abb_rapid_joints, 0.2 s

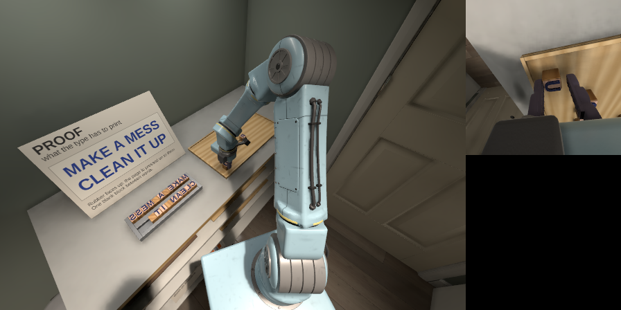R joints 19 33 30 124 -41 36 -96, 472 29 37, -1 0 -100, 86 51 0, 34. Torso joints 460. Head -18 49. Camera 14 160 645, 63 -21 -75, -31 -95 0
MoveAbsJ [19.3,33.5,29.6,123.7,-40.8,35.7,-95.6], vmax, fine, tool0;
g_MoveTo 33.7;
Set_torso [460.4];
Set_head [-18.3,48.8];

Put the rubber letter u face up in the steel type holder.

g_MoveTo 1.2;
